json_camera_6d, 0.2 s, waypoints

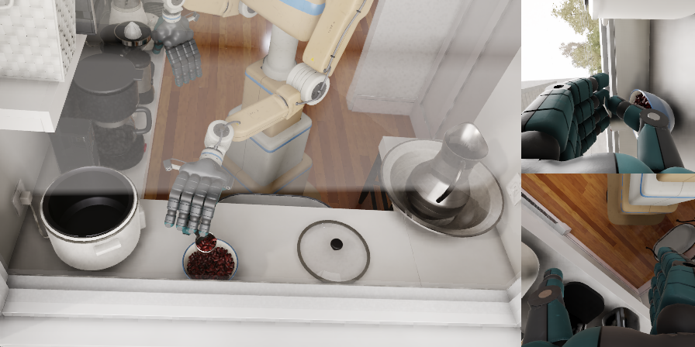R -312 -397 1760, -12 64 76, 69 61 -40, 156, tips 0 -96 181, 43 93 184, 14 93 184, -14 93 184, -43 93 184. L -175 122 1201, -24 83 -51, -8 50 86, 0, tips 0 11 177, 43 -8 183, 14 -8 183, -14 -9 183, -43 -8 183. Camera 1166, 12 -64 -76
{"right": {"position": [-0.312, -0.397, 1.760], "rotation": [0.716, -0.478, 0.509, 0.688, 0.606, -0.400], "gripper": 0.156, "thumb": [0.000, -0.096, 0.181], "index": [0.043, 0.093, 0.184], "middle": [0.014, 0.093, 0.184], "ring": [-0.014, 0.093, 0.184], "little": [-0.043, 0.093, 0.184]}, "left": {"position": [-0.175, 0.122, 1.201], "rotation": [-0.969, -0.243, 0.054, -0.078, 0.504, 0.860], "gripper": 0.000, "thumb": [0.000, 0.011, 0.177], "index": [0.043, -0.008, 0.183], "middle": [0.014, -0.008, 0.183], "ring": [-0.014, -0.009, 0.183], "little": [-0.043, -0.008, 0.183]}}

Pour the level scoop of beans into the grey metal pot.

{"right": {"position": [-0.312, -0.397, 1.760], "rotation": [0.716, -0.478, 0.509, 0.688, 0.605, -0.400], "gripper": 0.156, "thumb": [0.000, -0.096, 0.181], "index": [0.043, 0.093, 0.184], "middle": [0.014, 0.093, 0.184], "ring": [-0.014, 0.093, 0.184], "little": [-0.043, 0.093, 0.184]}, "left": {"position": [-0.174, 0.123, 1.200], "rotation": [-0.969, -0.243, 0.054, -0.079, 0.505, 0.860], "gripper": 0.000, "thumb": [0.000, -0.005, 0.169], "index": [0.043, 0.000, 0.179], "middle": [0.014, 0.000, 0.179], "ring": [-0.014, 0.000, 0.179], "little": [-0.043, 0.000, 0.179]}}
